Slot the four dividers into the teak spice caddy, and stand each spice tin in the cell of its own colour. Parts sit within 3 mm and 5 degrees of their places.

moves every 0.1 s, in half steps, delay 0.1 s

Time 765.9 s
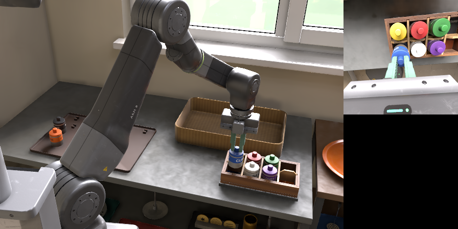C531 R551686500500600500595500470014e493567462

R499532499
R499532499
R497528500
R497522500
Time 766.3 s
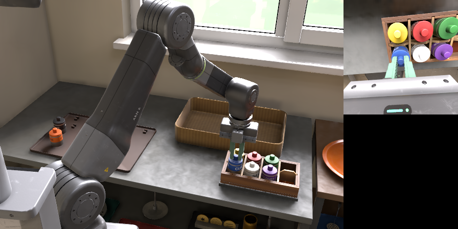C531 R551694500500600500595500470014e496570464

hold
R497502497
hold
hold
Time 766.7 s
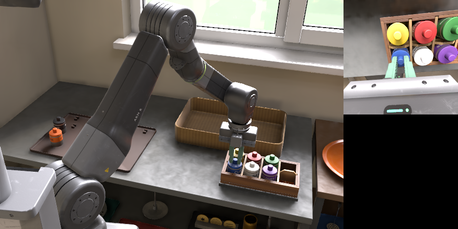C531 R551696500500600500595500470014e496571465

R499500499500500500520
hold
hold
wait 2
R497498497
